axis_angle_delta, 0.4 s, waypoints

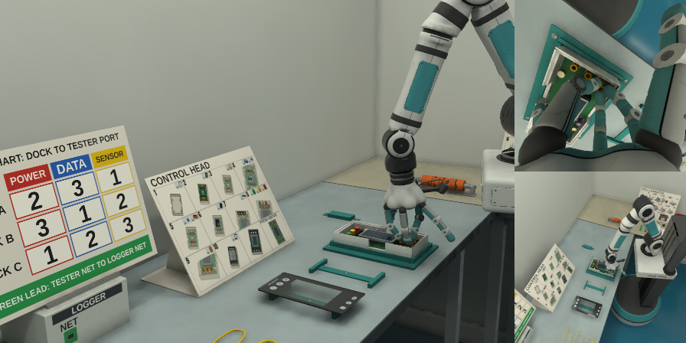R 332 98 62, -14 -4 -99, 61 79 -11, 8, tips 0 -11 147, 106 -35 135, 8 10 147, -7 10 147, -105 -35 136. Base. Camera 204 1581 616, 33 -91 -25, -94 -34 -3

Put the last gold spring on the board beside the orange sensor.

position: 0.0 0.1 -0.5; rotation: 0.35 -0.52 -0.78 0.6; gripper: 0.0; thumb: 0.0 0.2 0.0; index: 0.0 0.0 0.0; middle: -0.2 -0.2 -0.1; ring: 0.3 -0.2 -0.2; little: 0.0 0.0 0.0
base: 0.0 0.0 0.0
